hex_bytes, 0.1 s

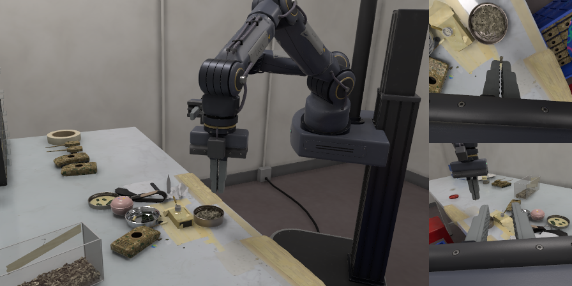R -31 246 1000, -17 0 -98, -98 0 17, 30. L 18 321 708, 1 100 1, 99 -1 -17, 3. Camera 426, 1 31 95, 100 -3 0

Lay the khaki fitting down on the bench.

800800800800800800B9D7568678C6800800800FFF
